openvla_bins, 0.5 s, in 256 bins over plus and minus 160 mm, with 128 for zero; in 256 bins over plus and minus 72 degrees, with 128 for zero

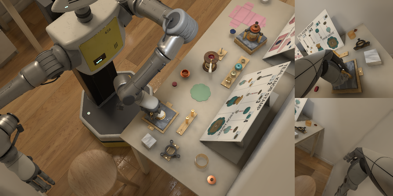R -402 283 1080, 8 44 90, 71 60 -36, 104, tips 9 -10 133, 25 112 135, 7 113 135, -11 113 131. L 17 75 1339, 8 43 90, -96 -22 19, 0, tips 17 -42 133, 26 -61 136, 5 -53 132, -11 -46 60. Base. Camera 1301, -8 -44 -89

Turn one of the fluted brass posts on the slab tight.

128 128 128 128 128 128 255 128 128 128 128 128 128 128 128 128 128 128 128 128 128 128 128 132 136 0 128 128 128 128 128 128 129 128 129 128 128 128 128 128 128
